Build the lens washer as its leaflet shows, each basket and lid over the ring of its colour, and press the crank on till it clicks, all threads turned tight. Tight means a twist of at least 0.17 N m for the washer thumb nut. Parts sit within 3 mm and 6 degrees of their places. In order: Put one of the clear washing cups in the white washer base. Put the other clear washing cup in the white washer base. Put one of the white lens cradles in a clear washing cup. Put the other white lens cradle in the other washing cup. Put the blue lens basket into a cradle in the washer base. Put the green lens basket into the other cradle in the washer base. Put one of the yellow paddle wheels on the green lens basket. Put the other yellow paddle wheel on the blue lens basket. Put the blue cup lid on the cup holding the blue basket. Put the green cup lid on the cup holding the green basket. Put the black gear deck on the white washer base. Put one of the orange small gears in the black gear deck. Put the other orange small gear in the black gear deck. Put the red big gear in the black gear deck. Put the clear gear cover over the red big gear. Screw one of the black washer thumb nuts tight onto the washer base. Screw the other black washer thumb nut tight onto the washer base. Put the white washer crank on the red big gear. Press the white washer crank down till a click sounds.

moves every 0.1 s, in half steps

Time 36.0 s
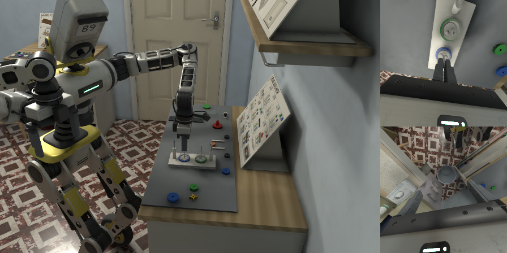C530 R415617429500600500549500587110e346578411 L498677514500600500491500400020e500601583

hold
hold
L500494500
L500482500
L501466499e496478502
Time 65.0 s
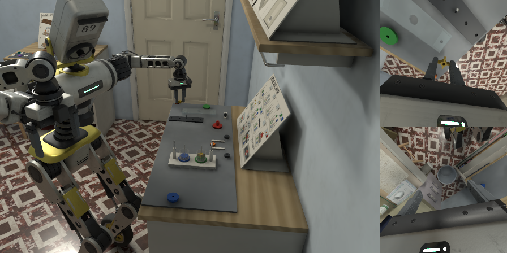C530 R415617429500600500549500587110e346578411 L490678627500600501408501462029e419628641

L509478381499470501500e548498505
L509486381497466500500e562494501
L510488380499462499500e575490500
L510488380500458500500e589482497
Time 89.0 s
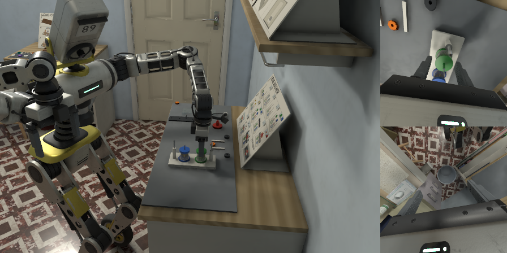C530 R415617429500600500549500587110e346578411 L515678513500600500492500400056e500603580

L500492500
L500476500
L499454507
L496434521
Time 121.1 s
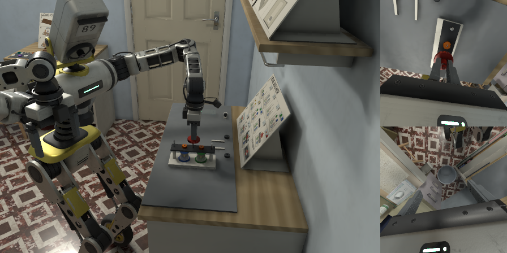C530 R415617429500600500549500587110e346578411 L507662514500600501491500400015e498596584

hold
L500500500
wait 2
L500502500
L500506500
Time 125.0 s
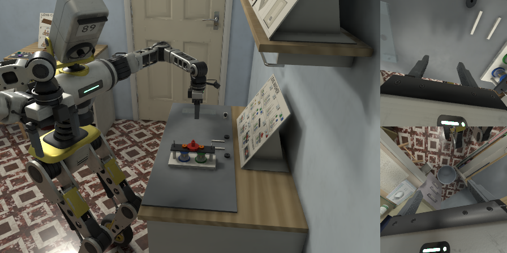C530 R415617429500600500549500587110e346578411 L512669577500600499493499400070e465613633

L510526623e426540534
L508526621
L510528620
L510528612501498501500
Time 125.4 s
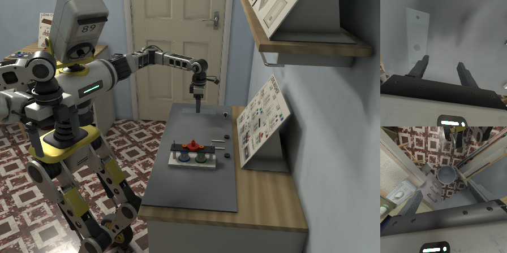C530 R415617429500600500549500587110e346578411 L514675605500600499494499400070e450620639

L508526596
L507526571e479510505
L504522540
L500516517
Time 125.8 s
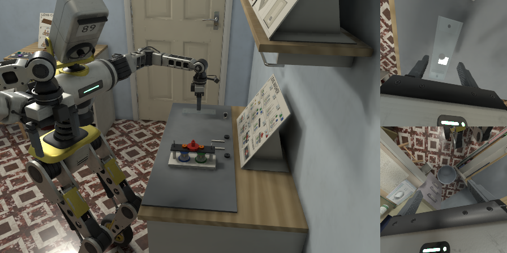C530 R415617429500600500549500587110e346578411 L515681621500600499495499400070e446622640

L500508506
hold
hold
L501512499
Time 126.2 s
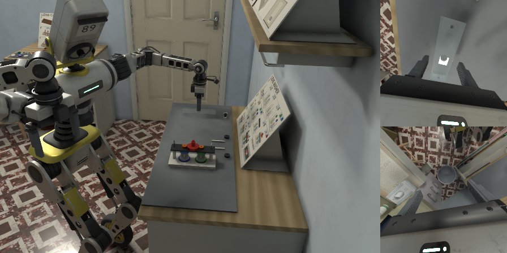C530 R415617429500600500549500587110e346578411 L515682621500600500495500400070e446622640

L501522499
L501524501
L500524500
L501520499
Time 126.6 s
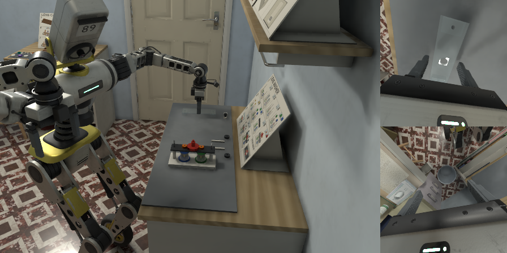C530 R415617429500600500549500587110e346578411 L515687621500600500495500400070e447621640

L500514500
L500508500
hold
hold
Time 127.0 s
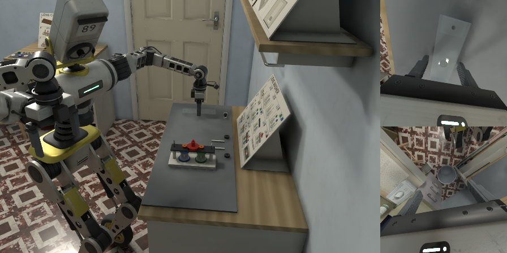C530 R415617429500600500549500587110e346578411 L516689621500600500495500400070e447621640

L500500500500500500474
hold
hold
hold
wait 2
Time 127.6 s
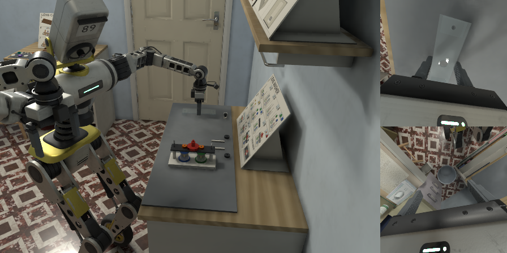C530 R415617429500600500549500587110e346578411 L516689621500600500495500400054e447621640

L500486497
L500468489
L496450463e500502500
L494442434e511500497
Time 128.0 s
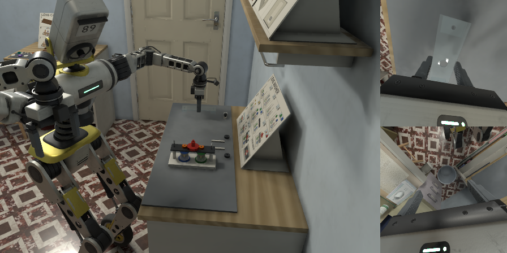C530 R415617429500600500549500587110e346578411 L515681616500600500495500400054e447621640

L494446411500502500500e527494492
L493458394e538488489
L492468387
L490474386
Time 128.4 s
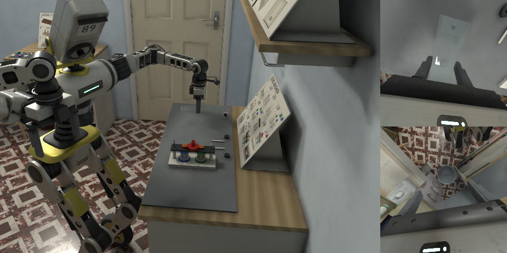C530 R415617429500600500549500587110e346578411 L513672592500600500494500400054e455618638

L489476384
L492476384
L492476384
L490476386500502500500
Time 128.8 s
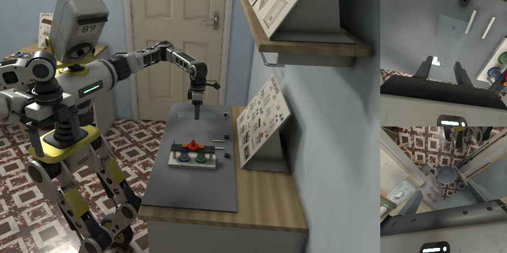C530 R415617429500600500549500587110e346578411 L511667566500600501494501400054e471610629

L490474386e573452432
L490474386
L493474386497500500500
L490476386497502500500
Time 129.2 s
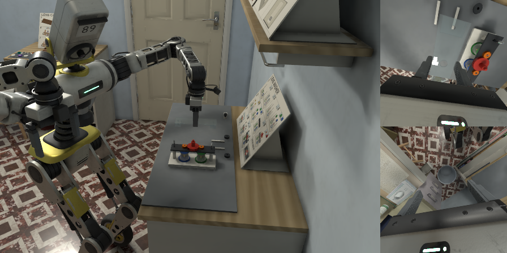C530 R415617429500600500549500587110e346578411 L509662541500600500493500400054e487601612

L490476386
L492482390
L494492405
L494502425
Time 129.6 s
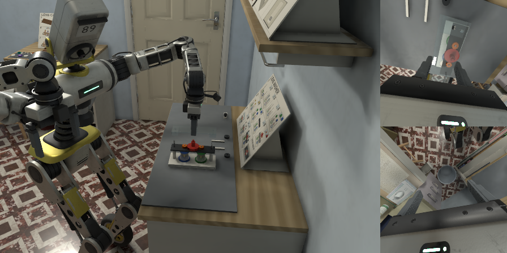C530 R415617429500600500549500587110e346578411 L507659518500600500492500400054e496595591

L496510452e512492453
L498514476
L501510493
hold
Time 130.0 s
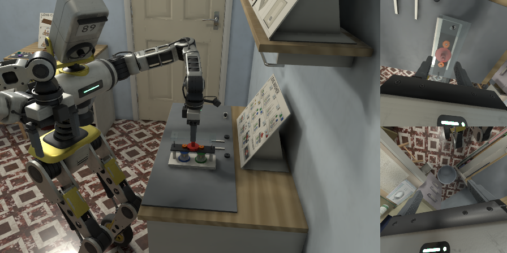C530 R415617429500600500549500587110e346578411 L507661513500600500492500400054e498594584

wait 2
L500500500
L499504501
L499508501
L500510500
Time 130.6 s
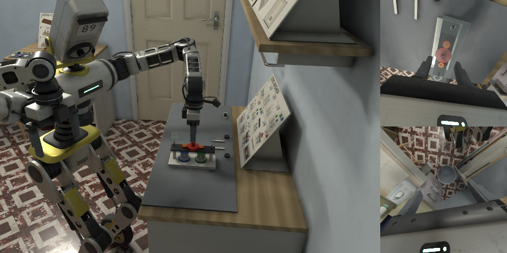C530 R415617429500600500549500587110e346578411 L507662513500600500492500400054e498595584

L500510500
L500510500
L500512500
L500514500
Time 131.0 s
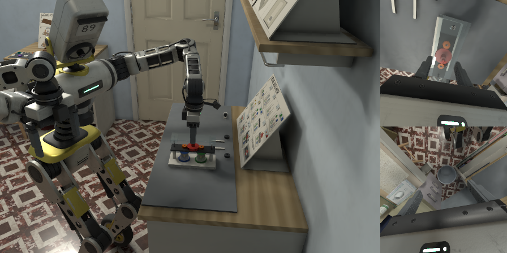C530 R415617429500600500549500587110e346578411 L507664513500600500492500400054e498596584

L500494500
hold
hold
hold
hold
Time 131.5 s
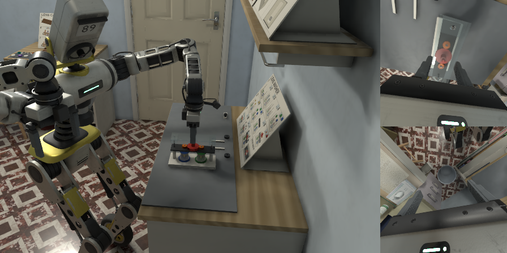C530 R415617429500600500549500587110e346578411 L507663513500600500492500400054e498596584

hold
hold
L500498500
L500496500
L499496499
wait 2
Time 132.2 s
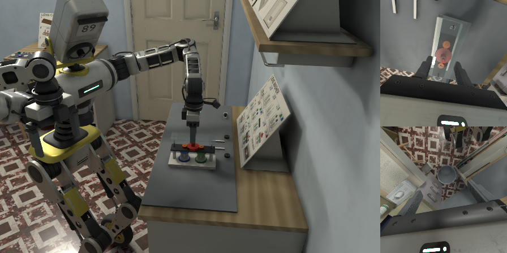C530 R415617429500600500549500587110e346578411 L506663513500600500492500400054e498595584

L499504501
L499508501
L500512500
L501512499
